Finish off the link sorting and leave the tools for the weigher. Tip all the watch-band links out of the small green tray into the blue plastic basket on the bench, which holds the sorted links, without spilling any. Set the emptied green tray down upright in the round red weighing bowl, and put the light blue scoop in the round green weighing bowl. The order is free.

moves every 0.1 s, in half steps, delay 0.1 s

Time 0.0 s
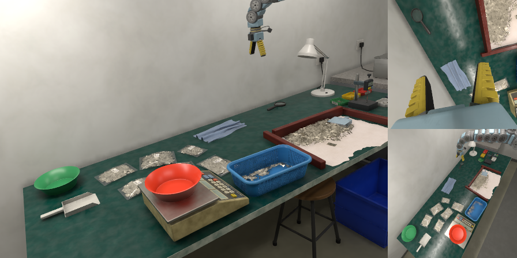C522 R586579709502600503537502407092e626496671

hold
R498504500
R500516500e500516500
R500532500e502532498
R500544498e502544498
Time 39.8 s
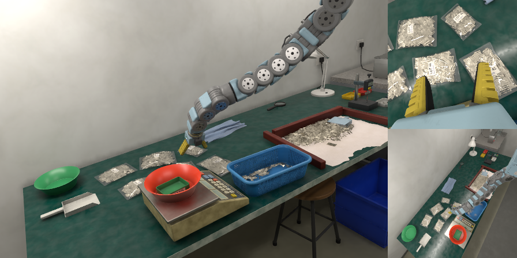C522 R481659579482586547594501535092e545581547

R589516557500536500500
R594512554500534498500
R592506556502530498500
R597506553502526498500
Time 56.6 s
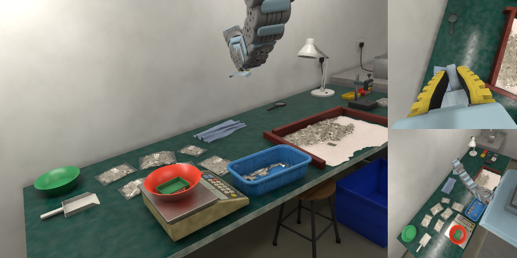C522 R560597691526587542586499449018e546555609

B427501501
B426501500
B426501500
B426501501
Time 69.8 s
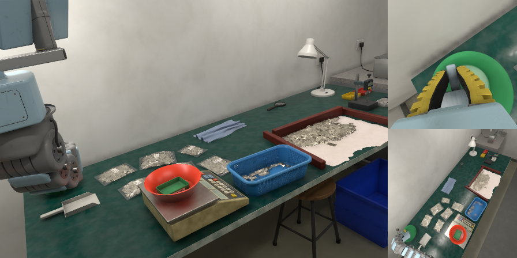C522 R297662586492587550599500517018e338602510

hold
hold
hold
hold
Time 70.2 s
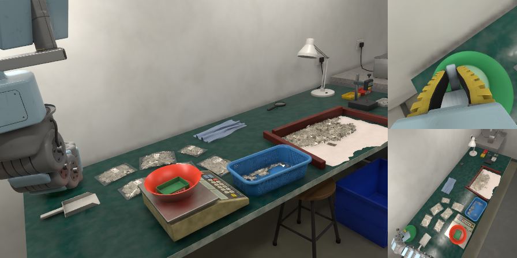C522 R297662586492587550599500517018e338602510

hold
hold
hold
hold
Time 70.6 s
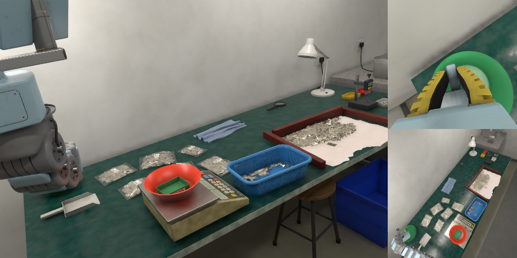C522 R297662586492586550599500517018e338602510

hold
hold
hold
R507520504
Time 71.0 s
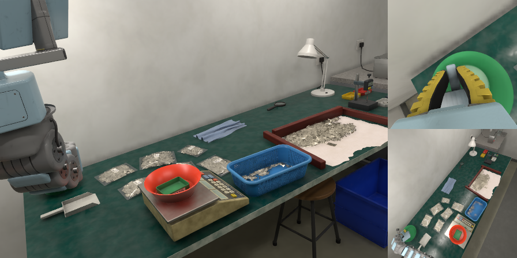C522 R297662586492587550599500517018e338602510

R517542506
R525556508
R527560508e515536507
R519548508500500502500e511532505
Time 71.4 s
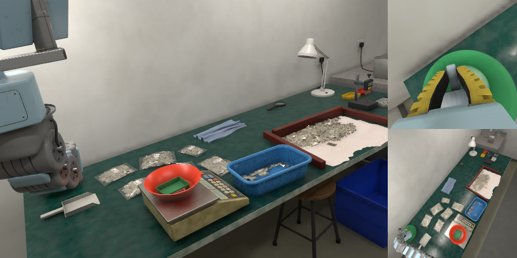C522 R300670587492587549599499517018e340605511

R511538505
R507528504
R502522500
R498512500
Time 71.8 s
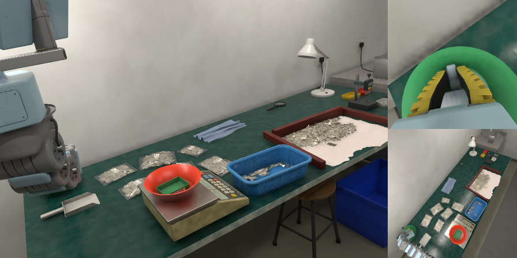C522 R303679589492587549599500516018e342610512

R500508500500500500522
hold
hold
hold
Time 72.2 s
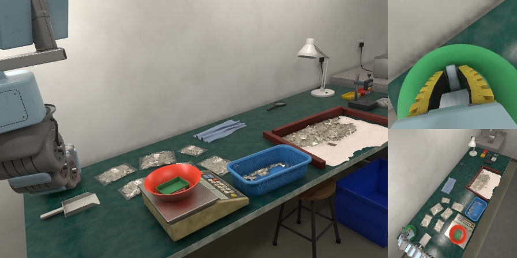C522 R303681589491587549599500517037e341610512

R502496500
R502480500
R500462500e507484495
R498444500e507478497
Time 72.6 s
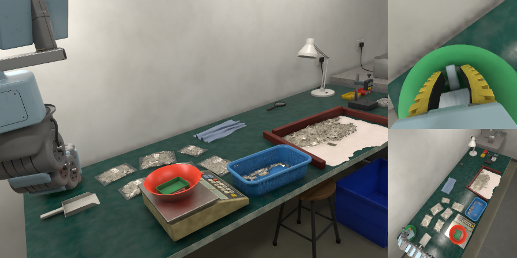C522 R303679589492587549599500516037e342610512

R500432498498500500500e507468497
R507424489496498499500e513466497
R512424482492498498500e513468495
R516434475490500498500e512468494
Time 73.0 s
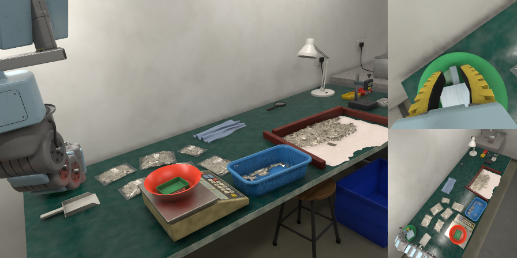C522 R304665588491587548599500517037e344604511

R512448474491500496500e508468494
R513464478493500496500e505478497
R510476484494500499500
R504490491494500499500
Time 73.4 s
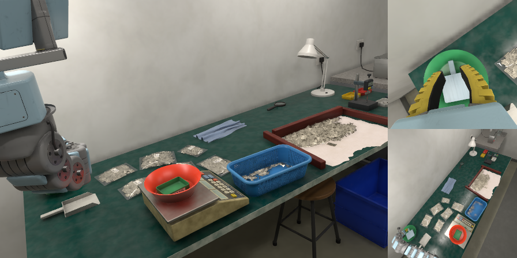C522 R307653583493590544598500517037e346599509

hold
hold
hold
hold
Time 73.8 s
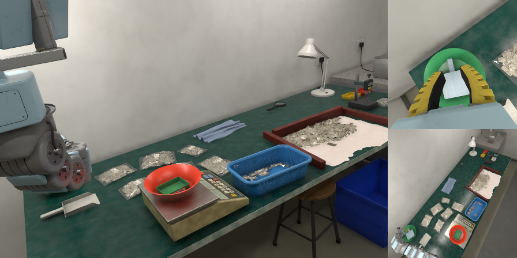C522 R308652581493591541598500517037e347598509

hold
hold
R498498500
hold
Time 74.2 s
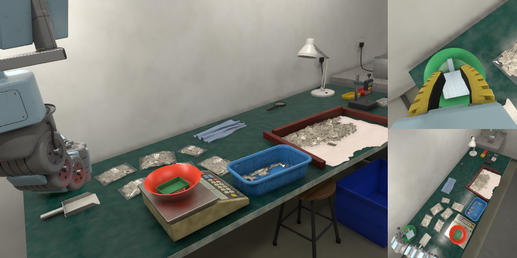C522 R307652581493591541598499517037e347598509

hold
hold
hold
hold
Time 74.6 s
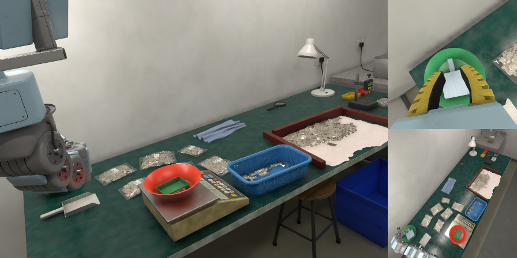C522 R307651581493591541598499517037e346597509

hold
hold
hold
hold
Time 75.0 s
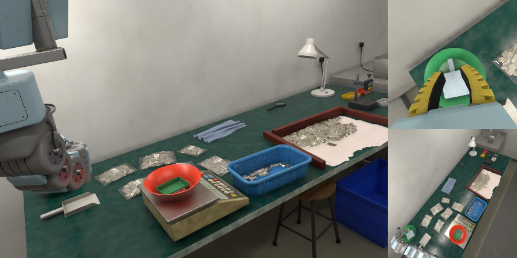C522 R307651581493591541598499517037e346597509

hold
hold
hold
hold
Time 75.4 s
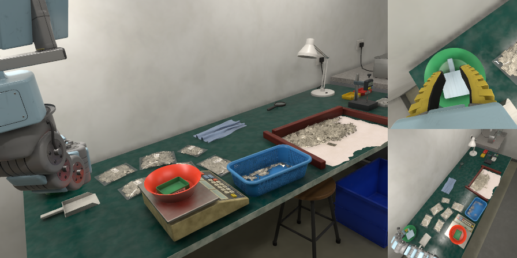C522 R307651581493591541598499517037e346597509

hold
hold
hold
hold
